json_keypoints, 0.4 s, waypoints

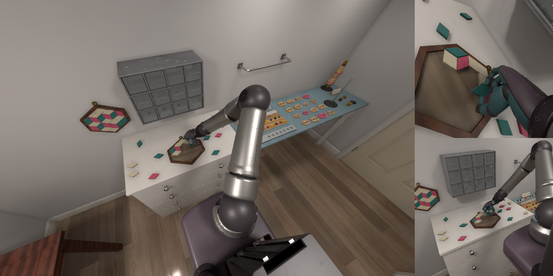R 578 -17 33, 0 0 -100, 87 49 0, 17, tips 17 24 107, 17 68 108, 7 44 67, -10 41 59, -21 41 54. Base. Camera 12 121 795, 57 -26 -78, -42 -91 0
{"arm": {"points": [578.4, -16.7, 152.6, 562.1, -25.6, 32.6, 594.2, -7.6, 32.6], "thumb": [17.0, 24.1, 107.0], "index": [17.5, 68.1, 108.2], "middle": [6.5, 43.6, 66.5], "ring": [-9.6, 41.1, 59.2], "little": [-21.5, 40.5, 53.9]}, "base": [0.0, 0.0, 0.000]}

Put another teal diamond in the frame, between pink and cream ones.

{"arm": {"points": [581.2, -19.6, 141.5, 571.4, -24.9, 21.5, 590.6, -14.1, 21.5], "thumb": [17.2, 27.6, 105.8], "index": [18.0, 64.2, 107.0], "middle": [6.5, 43.6, 66.8], "ring": [-9.6, 41.1, 58.9], "little": [-21.3, 40.6, 54.0]}, "base": [0.0, 0.1, 0.000]}
